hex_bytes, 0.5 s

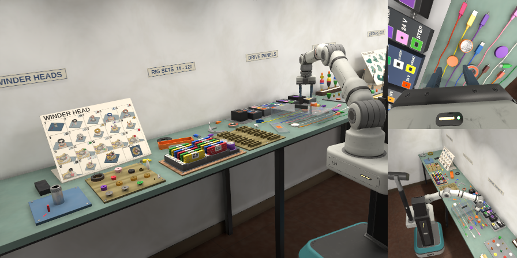R 673 414 1936, 1 100 2, 91 0 -41, 51. Base. Camera 509, -2 28 96, 100 8 0

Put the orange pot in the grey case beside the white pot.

9FA9EF9187FD7C47FF8A4800800800
